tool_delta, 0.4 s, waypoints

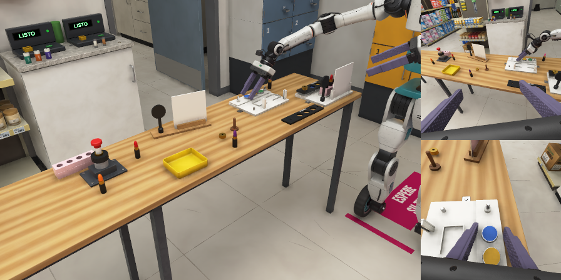R 154 696 1603, -55 78 -29, -47 0 88, 57. L 527 401 1130, -77 50 39, 45 0 89, 128. Base. Camera 1531, -2 51 86, 100 4 0

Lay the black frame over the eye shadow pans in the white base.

R515467461500500500518 L500500500500500500500 B500500500
